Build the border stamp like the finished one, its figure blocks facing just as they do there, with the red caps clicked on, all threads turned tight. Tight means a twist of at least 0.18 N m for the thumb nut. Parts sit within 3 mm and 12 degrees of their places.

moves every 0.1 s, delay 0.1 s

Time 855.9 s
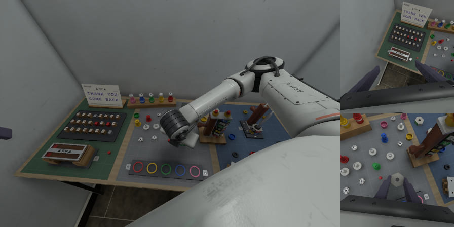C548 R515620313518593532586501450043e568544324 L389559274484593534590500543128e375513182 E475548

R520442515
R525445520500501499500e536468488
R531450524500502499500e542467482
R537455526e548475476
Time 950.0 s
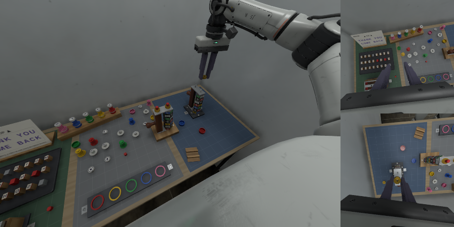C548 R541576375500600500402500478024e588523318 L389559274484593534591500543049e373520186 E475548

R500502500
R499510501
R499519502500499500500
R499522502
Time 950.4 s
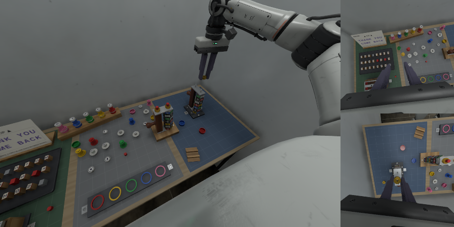C548 R541578375500600500402500479024e588524318 L389559274484593534591500542049e373520186 E475548

R499520502500499500500
R499512501
R499504500
hold
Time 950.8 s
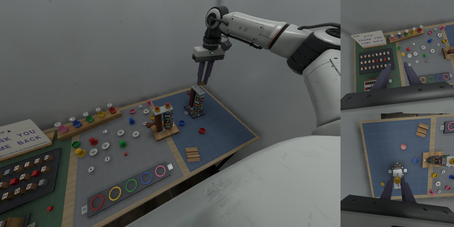C548 R541586376500600500403500477024e588527318 L389559274484593534591500543049e372520185 E475548

hold
R502503496
R503507493
R502509495
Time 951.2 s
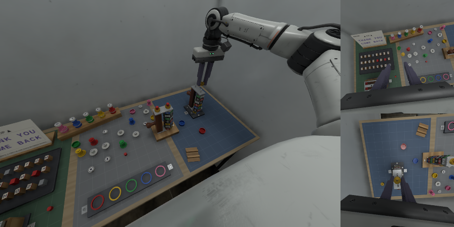C548 R541587375500600500403500477024e589527318 L389559274484593534591500543049e373520185 E475548

R500508498
R500508500
R500508500
R500508500
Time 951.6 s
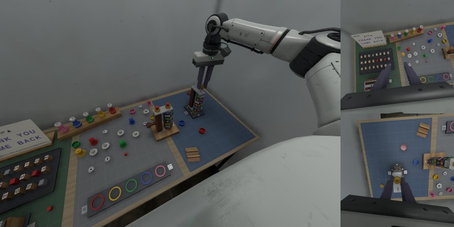C548 R541590374500600500403500477024e591529317 L389559274484593534591500543049e373520185 E475548

R500509500
R500510500
R500510500500504501500
R500506500500523501500
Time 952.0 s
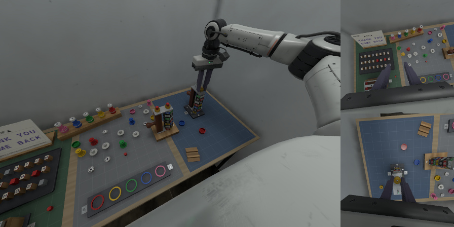C548 R541594374500600500403500477024e591530317 L389559274484593534591500543049e373520186 E475548

R500502500500544500500
R500502500500553500500
R500502500500555500500e500497500
R500502500500555500500
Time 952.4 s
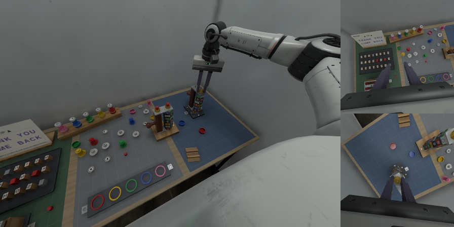C548 R542596374500600500405500532024e591531317 L389559274484593534591500543049e373520186 E475548

R499502501500555500500
R499502501499555500500
R499502501500555500500
R499502501500555500500
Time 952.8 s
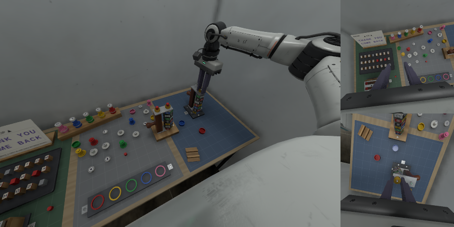C548 R542596374500600500460500592024e591530317 L389559274484593534591500543049e372520186 E475548

R499502501500555500500e499496500
R499502501500555500500
R499502501500555500500
R499502502500555500500
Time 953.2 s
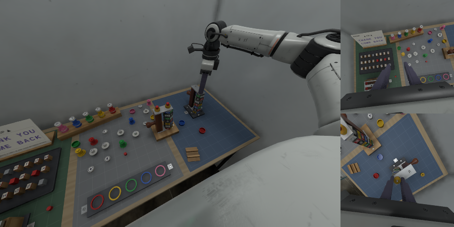C548 R542595373499600500541500591024e591529317 L389558274484593534590500543049e373520186 E475548

R499502502500555500500
R499502502500555499500
R499502502500555499500
R500502502500555500500
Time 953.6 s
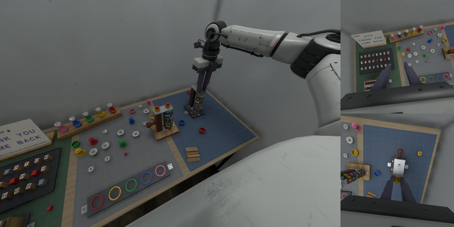C548 R542595373500600500595500531024e591529317 L389558274484593534591500543049e372520186 E475548

R500502502501555500500e501498500
R500502502501555499500
R500502502500555500500
R500502502500555500500
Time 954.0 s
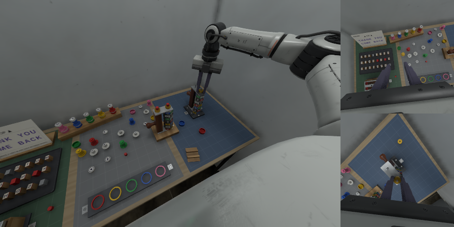C548 R541596373500600500587500450024e591530317 L389559274484593534591500542049e372521186 E475548

R500502502500555499500e499498500
R500502502500555499500
R501502502500555499500
R501502501500555499500
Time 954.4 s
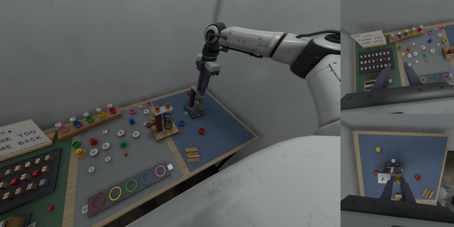C548 R541596373499600500522500402024e591529317 L389559274484593534591500543049e372521186 E475548

R501502501500552499500e499497500
R501502501500532500500
R500502501500511500500
hold
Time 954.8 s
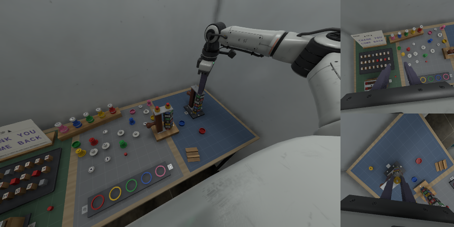C548 R541596374499600500455500411024e591528317 L389559274484593534590500543049e373520186 E475548

hold
R501502501500500500510
hold
hold
hold
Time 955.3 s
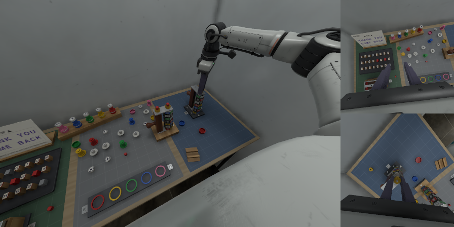C548 R541596374499600500453500412028e591528317 L389559274484593534591500543049e373520186 E475548

R500500500500496500500
R499500500500476500500
R499500500500454500500
R500499500500444500500
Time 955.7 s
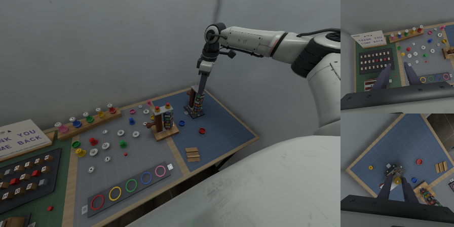C548 R541597374499600500468500405034e591528317 L389559274484593534591500543049e373520186 E475548

R501499500500442500500
R501500500500442500500e501499499
R500500500500442500500
R499499500500442500500
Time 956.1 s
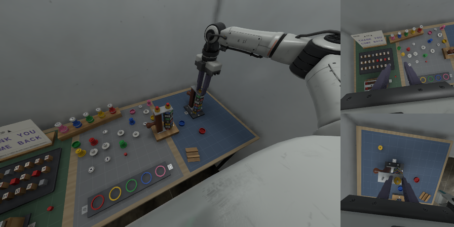C548 R542596374500600500552500414034e591529317 L389559274484593534591500543049e372520186 E475548

R500500500500442500500
R500500500500443500500
R500500500500443501500
R500500500500442501500e501498499
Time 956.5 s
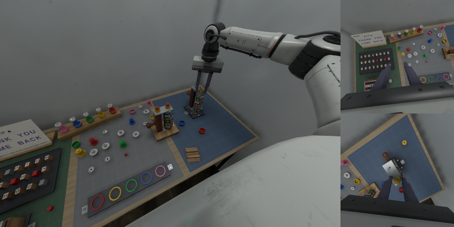C548 R541596374500600500599500486034e591530317 L389559274484593534591500543049e372520185 E475548

R500500500500442500500
R499499500500442500500
R500500500500442500500
R501500500500442501500
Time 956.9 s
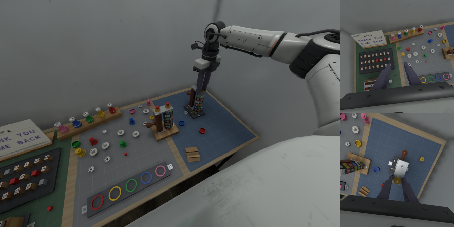C548 R541596374500600500574500568034e591529317 L389559274484593534591500543049e373520186 E475548

R500499500500442501500
R500499500500443500500
R500500500500443500500e499499501
R500500500500442500500
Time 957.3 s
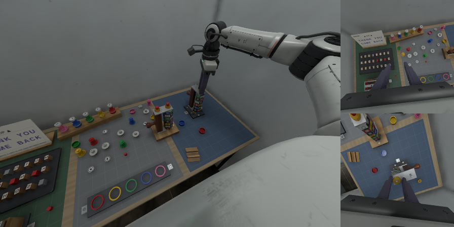C548 R541595374499600500494500600034e591530317 L389559274484593534591500543049e372520186 E475548

R500500500500442500500
R500500500500442500500
R500499500500442500500
R500500500500442500500
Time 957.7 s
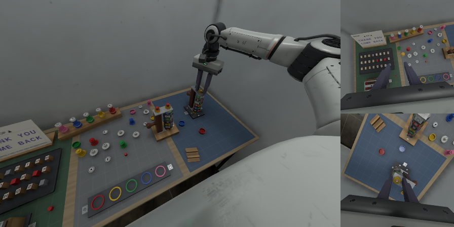C548 R541596374500600500419500559034e591531317 L389560274484593534591500542049e372521185 E475548

R500500500500442500500e499497500
R500500500500442500500
R500499500500447500500
R500499500500467500500
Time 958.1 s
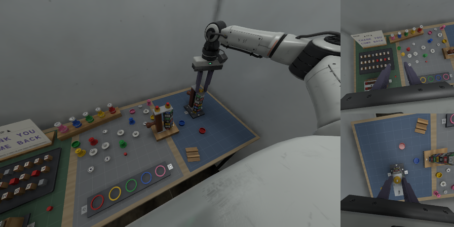C548 R541595374500600500403500474034e591530317 L389558274484593534590500543049e373520186 E475548

hold
R500501500500498500500
hold
R500500500
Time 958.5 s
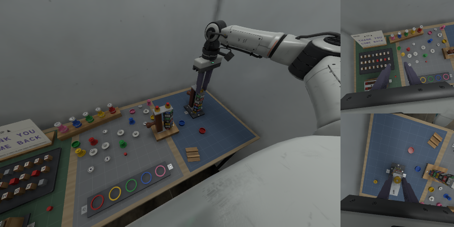C548 R541595374500600500415500447034e591530317 L389558274484593534591500543049e373520186 E475548

R500500500500501500466
hold
hold
hold
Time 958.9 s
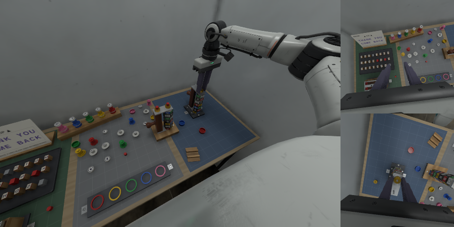C548 R541595374500600500415500447025e591530317 L389558274484593534591500543049e373520186 E475548

R501500500500503500500
R500500500500523500500
R500500500500544500500
R500500500500552500500
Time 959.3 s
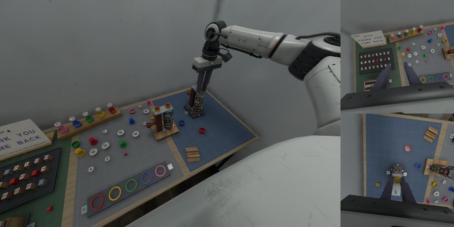C548 R541595374500600500405500470024e591530317 L389558274484593534591500543049e373520186 E475548

R500500500500554500500
R500500500500554500500e500497500
R500500500500554500500
R499500500500554500500
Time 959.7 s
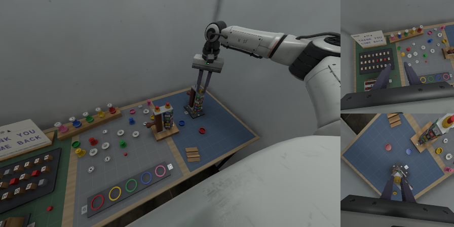C548 R542595374499600500413499549024e591530317 L389559274484593534591500542049e372520186 E475548

R499500500499554500500
R499500500499554500500
R499500500500554499500e499497500
R499500501500554499500
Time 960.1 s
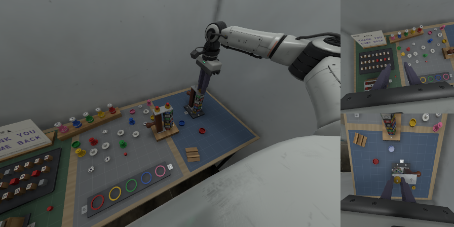C548 R542595373500600500477500597024e591531317 L389559274484593534591500543049e372520186 E475548

R499500501500554500500
R499500501500554500500
R499500502500554500500
R499500502501554500500e500497500
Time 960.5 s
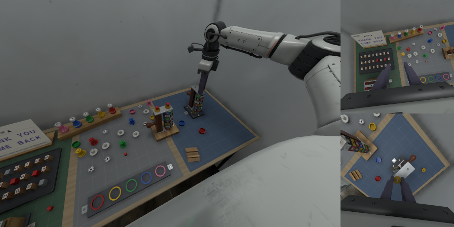C548 R542596373500600499556501583024e591530317 L389559274484593534591500543049e372520186 E475548

R499500502501554500500
R499500502501555500500
R499500502501555500500
R499500503501554499500
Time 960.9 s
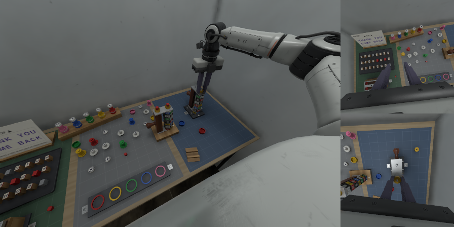C548 R541596373499600499599501514024e591530317 L389559274484593534591500543049e372521186 E475548

R500500503501554499500e499497500
R500500503501554499500
R500500502501554499500
R500500502501554499500
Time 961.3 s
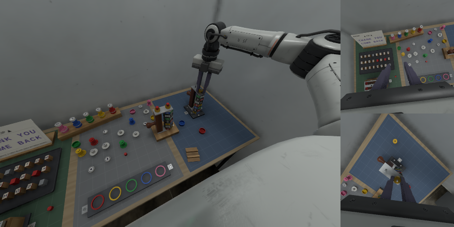C548 R541596373500600499578500437024e591529317 L389559274484593534590500543049e373520186 E475548

R501500502500554500500e499495500
R501500502500555500500
R501500502500555499500
R501500501500554499500
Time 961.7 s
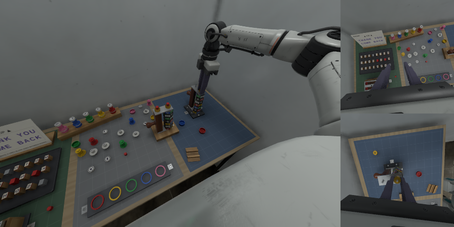C548 R541595373499600500506500400024e591527317 L389559274484593534591500543049e373520186 E475548

R501500501500550499500
R501500501500531500500
R501500501500511500500
hold
